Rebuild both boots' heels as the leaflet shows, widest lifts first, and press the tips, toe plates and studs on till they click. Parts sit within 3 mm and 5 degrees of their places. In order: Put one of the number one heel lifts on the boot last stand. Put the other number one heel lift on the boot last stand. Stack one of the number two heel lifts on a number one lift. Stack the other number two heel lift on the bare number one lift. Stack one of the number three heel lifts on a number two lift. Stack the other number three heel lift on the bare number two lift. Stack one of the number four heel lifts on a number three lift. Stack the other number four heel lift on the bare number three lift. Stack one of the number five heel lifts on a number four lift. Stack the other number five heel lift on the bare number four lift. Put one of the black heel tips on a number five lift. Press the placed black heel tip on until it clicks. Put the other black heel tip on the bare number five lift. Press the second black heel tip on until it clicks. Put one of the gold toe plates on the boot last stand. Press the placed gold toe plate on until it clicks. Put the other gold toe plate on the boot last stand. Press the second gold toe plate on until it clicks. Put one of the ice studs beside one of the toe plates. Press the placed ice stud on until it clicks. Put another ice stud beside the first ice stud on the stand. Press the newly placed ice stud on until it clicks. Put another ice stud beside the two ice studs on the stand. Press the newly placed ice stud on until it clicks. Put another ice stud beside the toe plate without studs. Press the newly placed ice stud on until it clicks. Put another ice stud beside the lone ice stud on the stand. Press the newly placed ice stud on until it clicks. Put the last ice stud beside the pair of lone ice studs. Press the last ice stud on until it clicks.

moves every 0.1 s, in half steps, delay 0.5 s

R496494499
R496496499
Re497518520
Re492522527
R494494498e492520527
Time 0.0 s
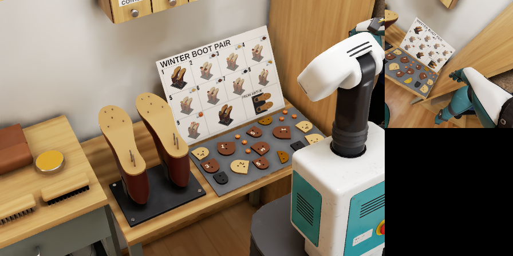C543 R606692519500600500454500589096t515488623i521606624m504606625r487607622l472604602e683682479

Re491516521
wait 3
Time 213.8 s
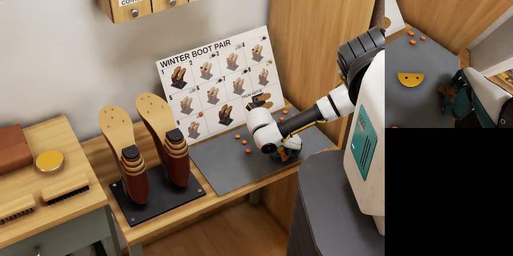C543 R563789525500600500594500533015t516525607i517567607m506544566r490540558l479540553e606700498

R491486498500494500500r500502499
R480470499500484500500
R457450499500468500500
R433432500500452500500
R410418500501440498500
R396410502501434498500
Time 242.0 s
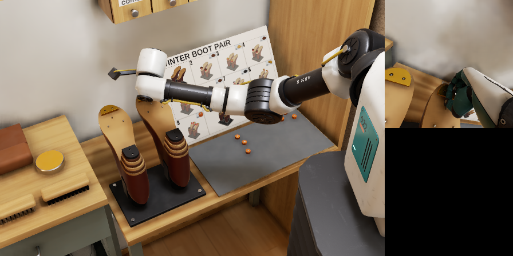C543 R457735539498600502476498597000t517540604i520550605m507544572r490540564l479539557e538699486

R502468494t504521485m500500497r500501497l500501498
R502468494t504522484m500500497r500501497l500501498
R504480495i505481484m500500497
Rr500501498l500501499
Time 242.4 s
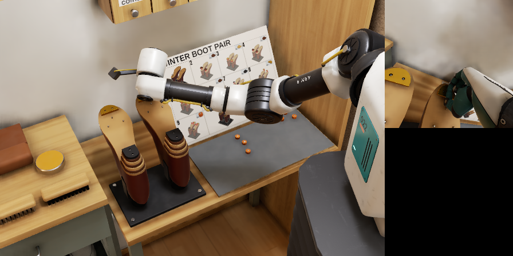C543 R457735539499600501476499597000t517540605i520550606m507544569r490540561l479539555e538699487

Rt504521485i504482485m500501498l500501499
Rt503519488i504484488m500501498r499501498l500501498
Rt502514491i503488491m500501497r499501498
Rt502509494i502493494r500501498l500501498
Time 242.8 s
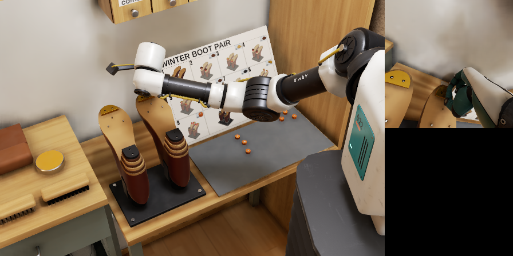C543 R457731539500600500476500597000t517540606i520550607m507544566r490541558l479540553e538698487

Rt501504496i501497497m500501497r500501498l500501498
Rt500499499i500501500
Ri500502500m500501500r500501500l500501500
R502496497t500496500i500505501m500499505r500499504l501498502
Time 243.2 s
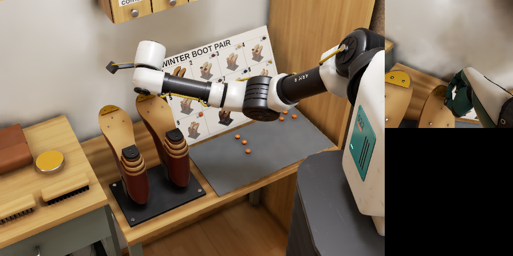C543 R457730539500600500476500597000t517541606i520550607m507545563r490541556l478542551e538698487

Rt500494500i499509501m500498508r500498508l501498506
Rt500493501i499509501m499498509r500498510l501496510
Rt500496501m499499510r500499508
Ri499502500
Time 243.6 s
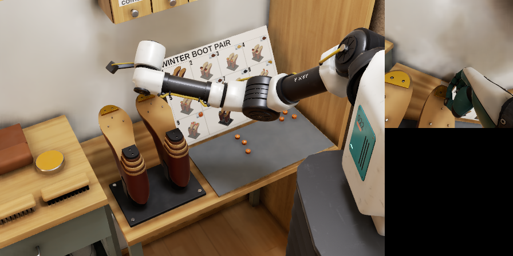C543 R457730539500600500476500597000t517539605i520551607m507546559r490543554l478543548e538698487

Rr500500502
hold
R504490498t500501500
R504480498
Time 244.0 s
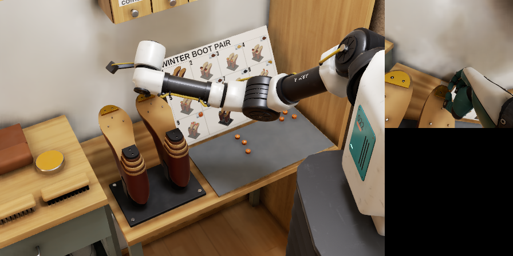C543 R457730539500600500476500597002t517534606i519559608m507544567r490541561l479540554e538698487

R501476498
R501482498
hold
hold
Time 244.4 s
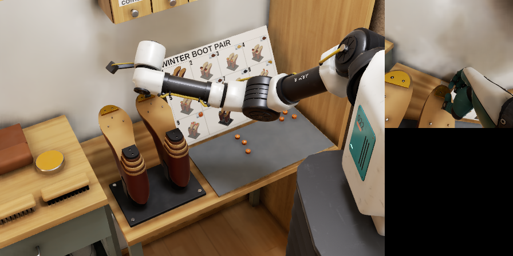C543 R457730539500600500476500597004t517533606i518561608m506543574r490540566l479539559e538698487

hold
Rt501500501i500500502
Rt501494508i498508510
Rt500478517i497525517
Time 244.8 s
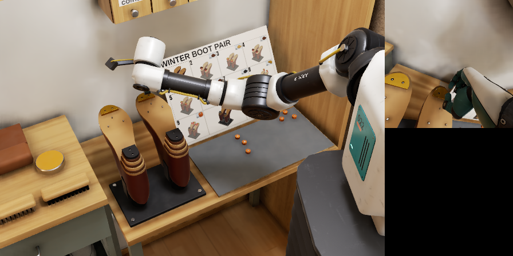C543 R457727539500600500476500597004t517534606i518561608m506543574r490540566l479539559e538697488

Rt499463516i497535514
Rt498464510i499532506
Rt498473501i500521498
Ri501510498
Ri501504499
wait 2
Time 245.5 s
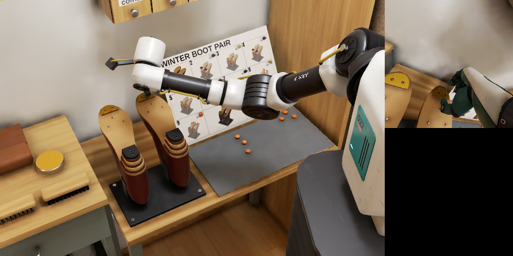C543 R457727539500600500476500597035t517514622i515585625m506543574r490540566l479539559e538697488

R517488504t500515501i500489502
R540482511t500516502i500488502
R574490523500504500500t499515501i499488501
R600508529500510500500t499511500i499489500
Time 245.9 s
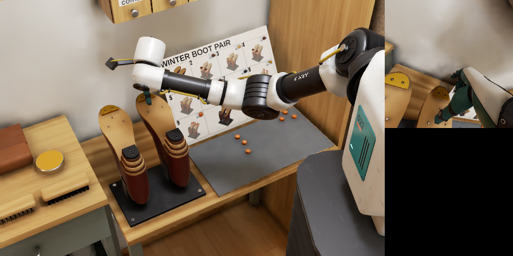C543 R457727539500600500476500597072t515488623i515606624m506543574r490540566l479539559e538697488

R613534529500516500500t500511500i500489500
R612556523500520500500t500512500i500489500
R604578514500520500500t500511500i500489500
R596588508498518499500t500509500i500489500
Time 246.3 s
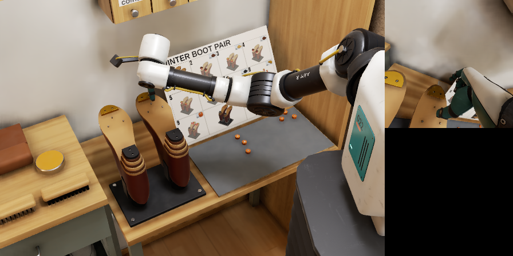C543 R461726541500600500477500597053t516501625i516595626m506543574r490540566l479539559e541698491

R592596504498514499500t500509500i500488500
R590596503500510500500t500509500i500492500
R590596503500504500500t500503500i500494500
R593594502500498500500t500504500i500495500
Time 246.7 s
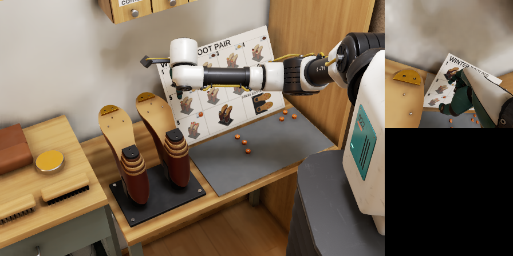C543 R486737547500600501489499599031t515515625i515581626m506543574r490540566l479539559e569694508

R594594504500494500500t501507498i501491498
R593588502500490500500t500501499i500498499
R584578503500488500500t500501500
R564562503500488500500i499503501
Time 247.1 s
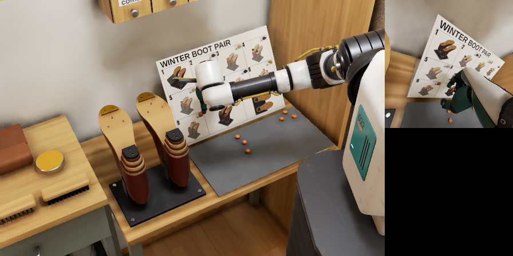C543 R502754548500600500496500600017t515525625i515570626m506543574r490540566l479539559e581693510

R537546502
R516532500500496500500
R502518497
R500508497
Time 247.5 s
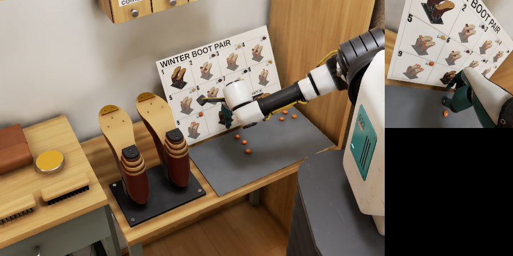C543 R521773549500600500492500600010t515529624i516564625m506543574r490540566l479539559e595693508

hold
hold
hold
hold
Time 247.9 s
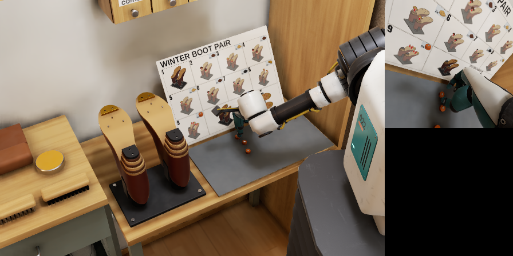C543 R528783550500600500487500599012t515528625i515567626m506544574r490540566l479539559e600696504

hold
R496496499
R494496498
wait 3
R500504497
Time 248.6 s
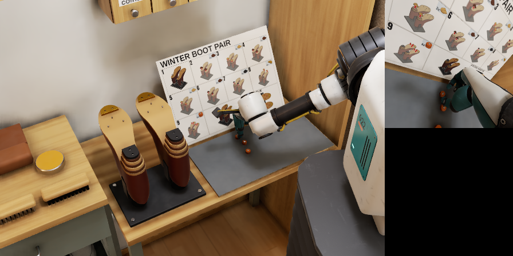C543 R528783550500600500487500599012t515528625i515567626m506544574r490540566l479539559e600696504

R500512497
R500518497
R498518499t500501500i500498500
R498512499t500506499i500495499m500500499r500500499
R498506496t500503500i500496500m500500501r500500501
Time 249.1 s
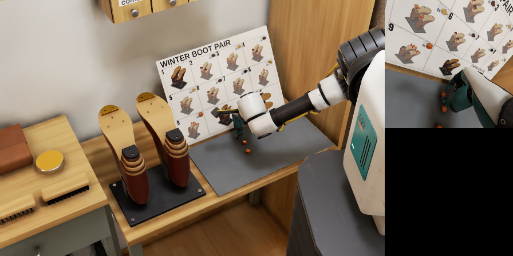C543 R527783550500600500487500599012t515528625i515567626m506544574r490540566l479539559e600697504

Rt500505499i500496499m500500499r499500500
R500500497t500504499i501495499m500500497r500500498l500501498
Rt500505499i501494499r500500497l501500497
Rm500500497r500500497
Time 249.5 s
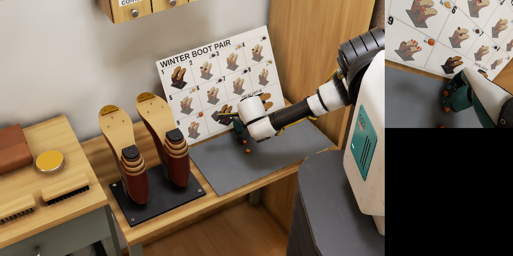C543 R527788550500600500487500599010t515529624i515565625m506543574r490540565l479539559e598700500

Rm500500497r500500497l501501498
R500504497t500504499i500495499m500500497r500500497l500501498
hold
R500498497m500500498r500501498l500501498
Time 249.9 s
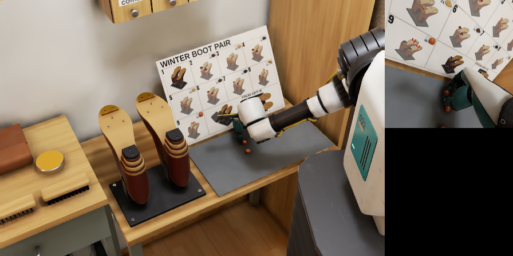C543 R527788550500600500487500599004t515534624i516562625m506544571r490540564l479539558e598700500

R500492497
R500482497t501504499
R500476497
R500478497
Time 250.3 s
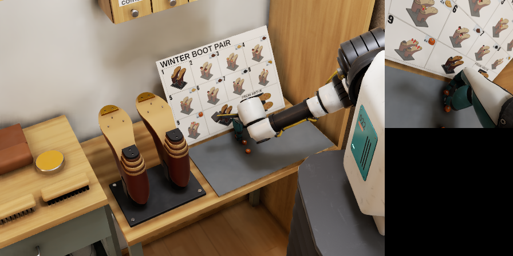C543 R527788550500600501487499599004t515534624i515561625m506544568r490540561l479540555e598700500

R498486499
R497492498
hold
hold
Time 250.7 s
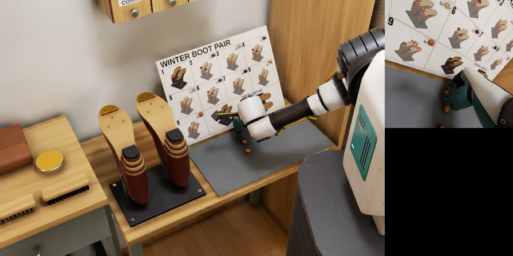C543 R527786550500600500487500599004t515534624i515561625m506544567r490541560l479541554e599699501

R486476499
R467452499500498500500
R440424498500492500500
R418408496501490498500
R405396494501488498500
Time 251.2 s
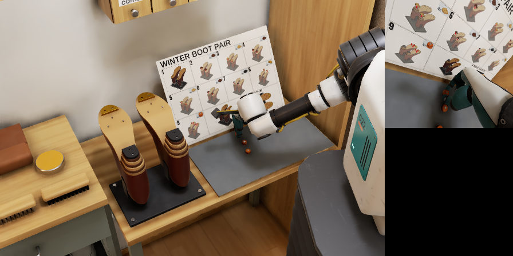C543 R527784549500600500487500599004t515534624i515561625m506544567r490541560l479541554e599697503

R403392494498486499500
R402388491498482499500
R402390488500480500500
R403392484500476500500
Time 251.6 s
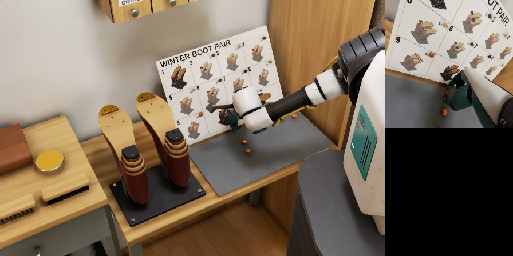C543 R519774549499600500483500599004t515534624i515561625m506544567r490541560l479541554e595691509

R401394480500472500500
R400398471500468500500
R397408459500462500500
R395422449502454501500
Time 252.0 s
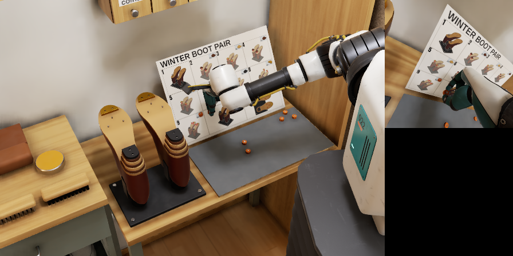C543 R502755549500600500475500597004t515534624i515561625m506544567r490541560l479541554e587685515

R393440438502448501500
R391464428500446500500
R387482423500444500500
R383498425502446501500
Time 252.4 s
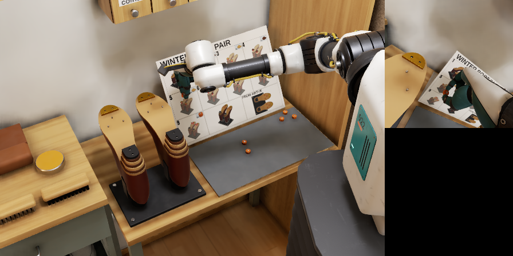C543 R480732544500600500454500589004t515534624i515561625m506544567r490541560l479541554e571688513

R385506429502452501500
R404512441502462501500
R430516459502474501500
R465522480500486503500
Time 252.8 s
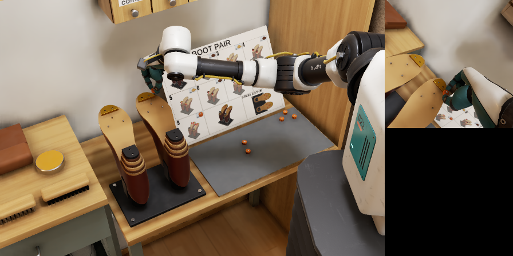C543 R458722531501600499426501568004t515534624i515561625m506544567r490541560l479541554e550697498

R489524494
R501518498
R503508500
hold
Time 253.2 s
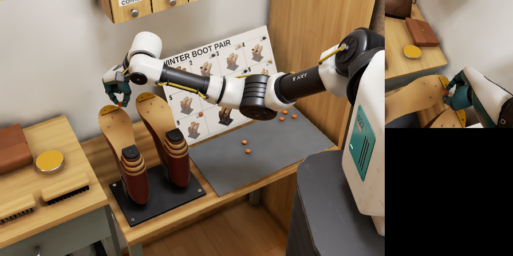C543 R438724519501600499410501544004t515534624i515561625m506544567r490541560l479541554e534696486

hold
hold
hold
R504496498
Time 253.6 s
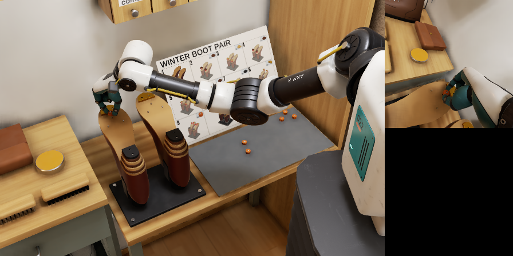C543 R433728517500600499407500538004t515534624i515561625m506544567r490541560l479541554e530695482

R507496498
R507496498
hold
hold
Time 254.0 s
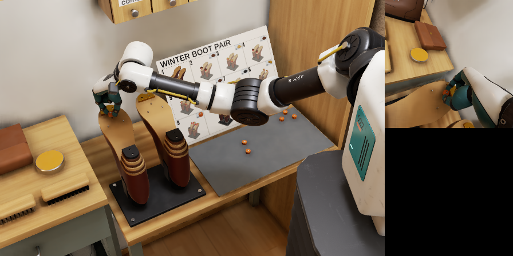C543 R433729517500600500408500538004t515534624i515561625m506544567r490541560l479541554e530696482

R502498497
R502500497
R502504497
R501504498
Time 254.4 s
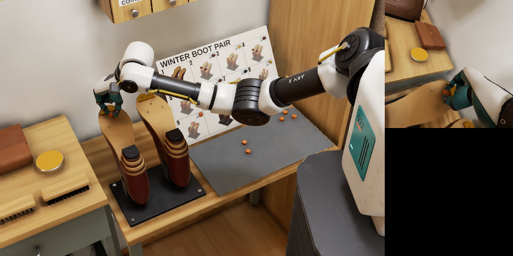C543 R434729517500600500408500538004t515534624i515561625m506544567r490541560l479541554e531696482

R501506498
R501504498
R502502497
hold
hold
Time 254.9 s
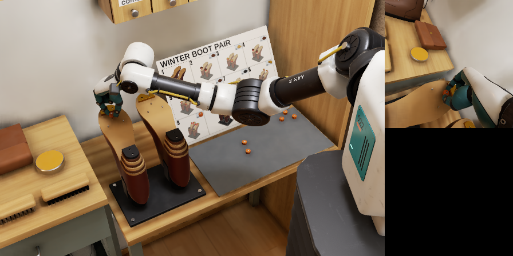C543 R434730517500600500408500538004t515534624i515561625m506544567r490541560l479541554e531696482

hold
Rt500502499i500498499
Rt500499500i500499500
Rt500498500i500502500
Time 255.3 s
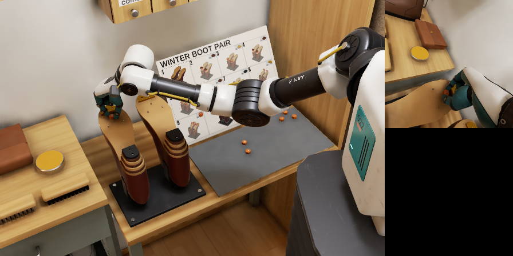C543 R434731516500600500408500538004t515534624i515561625m506544567r490541560l479541554e531696481

Rt500497500i500504500
hold
Rt500498500m500500501r500500501l500500501
R503490500t500498500m500499503r500500502
R503482500m500498504r500500503l500500503
R501476498m500499504r500501503l500500502
R500482497r500500503l501498503
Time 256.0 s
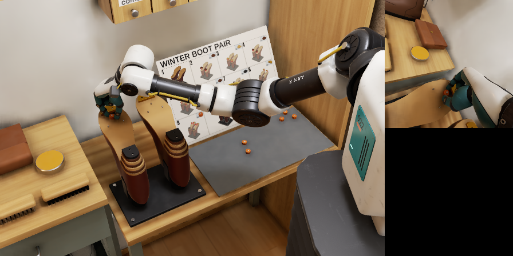C543 R434731516500600500408500538007t515531624i516563625m506544567r490541560l479541554e531696481

Rt500499501m500500502l500498503
Rm500501502
R502494497r500499502l500500502
Rt500505500i500496500m500502502
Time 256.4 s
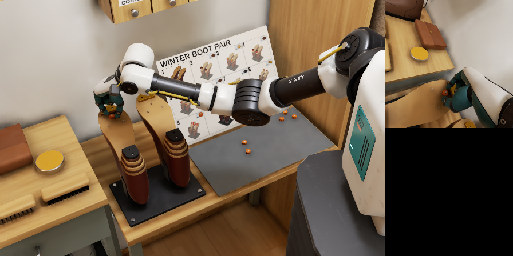C543 R434730517500600500408500538009t515529624i515566625m506542570r490541562l478541556e531696482

Rt500506500
Rt500506500i500496500
Rt500505500i500495500
Rt500504500i500495500
